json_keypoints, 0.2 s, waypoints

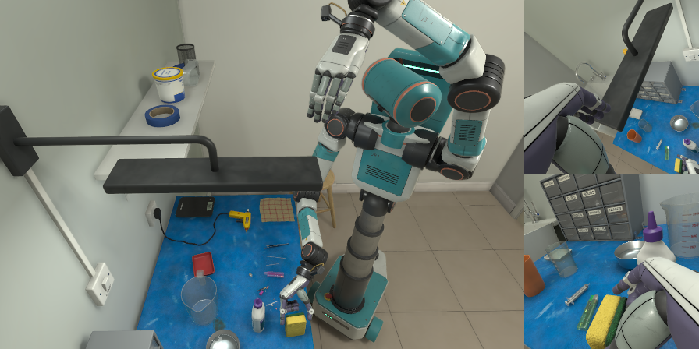R 554 -42 89, 54 57 -62, 73 -69 0, 49, tips 15 1 122, 15 94 121, 6 36 87, -9 31 78, -19 32 70. L 444 -81 811, 0 0 -100, -100 0 0, 93, tips 15 10 122, 21 -103 119, 4 -105 123, -13 -106 119, -28 -102 98. Camera 1004 165 1108, -62 -46 -63, -59 81 -1
{"right": {"points": [489.7, -110.3, 163.4, 529.5, -18.0, 89.3, 579.4, -65.4, 89.0], "thumb": [15.3, 1.2, 121.9], "index": [15.3, 93.6, 121.1], "middle": [6.0, 36.3, 87.0], "ring": [-9.0, 31.0, 78.4], "little": [-18.7, 32.4, 70.5]}, "left": {"points": [444.2, -81.4, 930.6, 387.5, -81.4, 810.7, 500.6, -81.4, 810.6], "thumb": [15.0, 9.7, 122.0], "index": [21.2, -103.4, 119.1], "middle": [4.0, -104.9, 122.9], "ring": [-12.5, -105.6, 119.4], "little": [-28.4, -101.5, 98.4]}}

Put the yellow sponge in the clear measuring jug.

{"right": {"points": [490.2, -109.6, 174.1, 528.9, -17.5, 99.2, 579.4, -64.2, 99.5], "thumb": [15.4, 1.2, 122.0], "index": [14.6, 94.1, 121.1], "middle": [6.0, 36.4, 87.1], "ring": [-9.2, 31.0, 78.1], "little": [-17.9, 32.2, 70.1]}}
